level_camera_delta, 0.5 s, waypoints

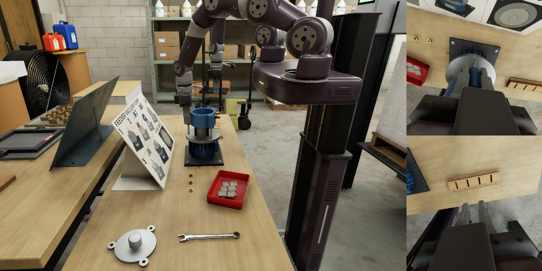R 66 304 1300, 0 100 0, -3 0 100, 20. L -70 356 989, 5 100 0, -4 0 100, 23. Base. Camera 534, 0 40 92, 100 1 0

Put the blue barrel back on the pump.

R501500500 L500525500500500498477 B500500500
